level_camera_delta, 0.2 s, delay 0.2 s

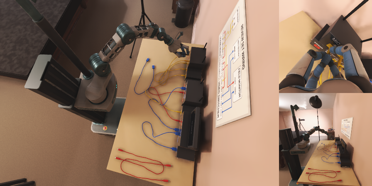R 264 960 715, 71 68 -19, -26 0 -96, 0, tips 0 -7 156, 31 0 158, 0 12 158, 9 0 141. Base. Camera 1064, -9 92 38, 100 10 0

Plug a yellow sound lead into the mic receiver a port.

R503500499t500516491i500500500m500487493r498500502 B500500500
